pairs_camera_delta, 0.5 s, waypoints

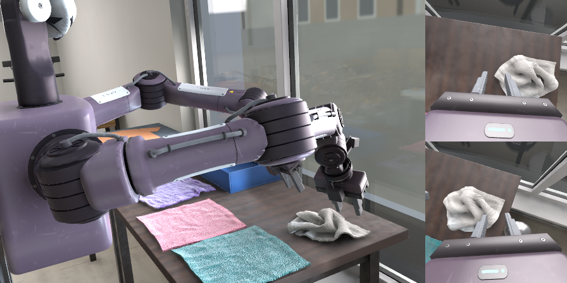R 334 163 1051, 38 72 58, 78 10 -62, 39. L 235 126 1227, 47 77 43, 50 17 -85, 39. Base. Camera 544, -8 -97 -25

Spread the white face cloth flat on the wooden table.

R: position x=+24 y=+22 z=+20 rotation rx=-0.8 ry=-10.7 rz=-2.9 | L: position x=+6 y=+25 z=+1 rotation rx=-4.3 ry=-10.1 rz=+2.5 grip=-7 | base forward=+0 left=+1 turn_left=-0.1
